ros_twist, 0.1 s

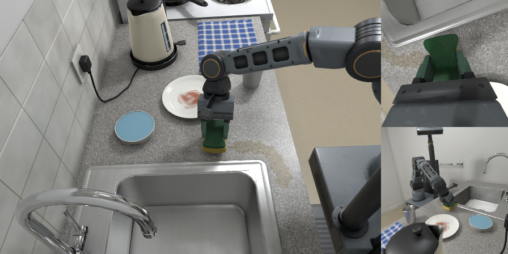R 159 506 52, -45 5 -89, 13 99 0, 48. Camera -361 537 724, 63 4 -78, 0 -100 -6

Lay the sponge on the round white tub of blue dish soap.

twist: {linear: {x: 0.019, y: 0.042, z: 0.045}, angular: {x: 0.08, y: 0.03, z: -0.16}}
gripper: {position: 0.047}
